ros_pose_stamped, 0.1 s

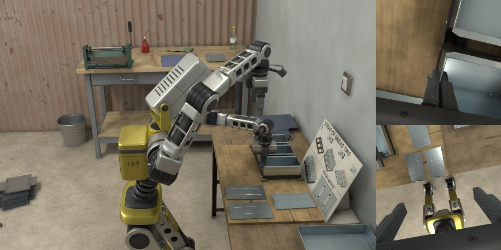R 399 -59 518, 0 0 -100, 0 -100 0, 110. L 517 232 75, 0 0 -100, 100 -3 0, 2. Base. Camera 98 -1371 1095, 3 90 -44, 100 -4 -2
right_pose: {position: {x: 0.3992, y: -0.0589, z: 0.5184}, orientation: {x: -1.000, y: 0.000, z: 0.000, w: 0.001}}
right_gripper: {position: 0.1100}
left_pose: {position: {x: 0.5168, y: 0.2322, z: 0.0747}, orientation: {x: 0.716, y: 0.698, z: 0.001, w: 0.001}}
left_gripper: {position: 0.0022}
base: {forward: 0.0000, left: 0.0000, turn_left: 0.000}

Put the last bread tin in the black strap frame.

right_pose: {position: {x: 0.3990, y: -0.0590, z: 0.5185}, orientation: {x: -1.000, y: 0.000, z: -0.001, w: 0.001}}
left_pose: {position: {x: 0.5165, y: 0.2321, z: 0.0725}, orientation: {x: 0.716, y: 0.698, z: 0.003, w: 0.002}}
left_gripper: {position: 0.0002}
